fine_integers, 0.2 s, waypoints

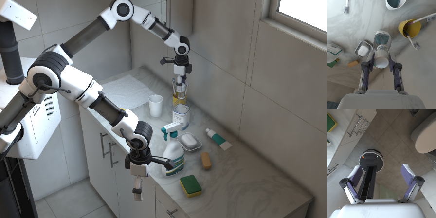R 563 -247 330, 0 0 -100, 0 -100 0, 96. L 589 504 239, 0 0 -100, 25 97 0, 36. Camera 802 -1183 1346, -14 80 -59, 99 17 0
56339,-24735,33008,31399,-1,-31,9600,58895,50388,23899,3900,31136,3,3634

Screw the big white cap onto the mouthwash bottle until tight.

56357,-24716,33002,31406,0,-17,9600,58921,50391,23899,3910,31135,-1,2397
